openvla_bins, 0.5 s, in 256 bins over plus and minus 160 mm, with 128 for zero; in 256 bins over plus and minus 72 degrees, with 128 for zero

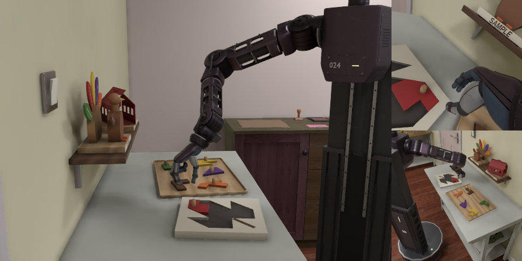R -29 157 1245, 8 99 7, -97 9 -24, 29, tips 12 18 104, 20 60 105, 6 60 105, -8 34 55, -18 33 50. Base. Camera 489, 0 -98 -21

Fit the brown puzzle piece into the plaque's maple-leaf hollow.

113 115 191 152 100 136 92 128 128 128 128 128 128 128 128 128 128 128 128 128 128 128 128 128 128
